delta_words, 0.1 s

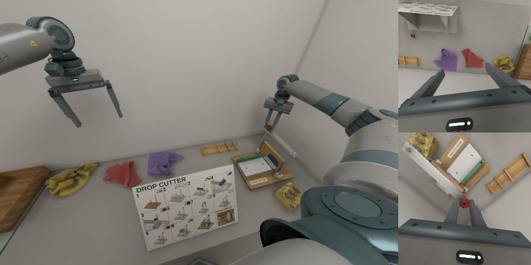R 420 485 630, 1 100 -1, -78 1 63, 29. L -380 286 424, 0 100 0, -89 0 -46, 128. Base. Camera 1571, 0 65 76, 100 0 0

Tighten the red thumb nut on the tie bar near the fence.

R away 1 cw 37 close 10 L right 0 B500500500
